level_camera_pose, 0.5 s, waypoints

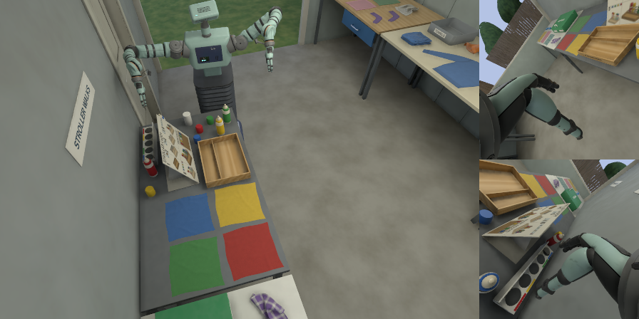R -666 1024 1363, -7 100 -2, 24 0 -97, 81, tips 13 -10 103, 18 89 104, 3 90 105. L 122 957 1557, 0 100 0, -11 0 99, 81, tips 13 10 103, 18 -89 104, 3 -90 105. Base. Camera 1356, -5 77 64, 100 7 0
R334756591493600498524500403081t500500500i500500500m500500500 L530739639500600500489500599081t500500500i500500500m500500500 B500500500

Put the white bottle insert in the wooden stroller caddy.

R324791568494600499524500403081 L530740639500600500489500599081
